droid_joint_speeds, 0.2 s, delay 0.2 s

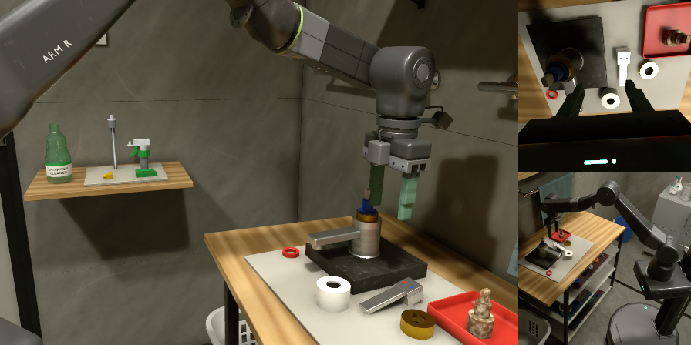R joints 27 63 44 0 73 10, 648 -374 168, 1 1 -100, -61 -79 -1, 64. Torso joints 488. Camera -60 -506 410, 85 46 -26, 48 -88 1

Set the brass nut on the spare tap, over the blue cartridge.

[0.24, 0.12, 0.25, 0.00, -0.37, -0.24, 0.42, 0.000]
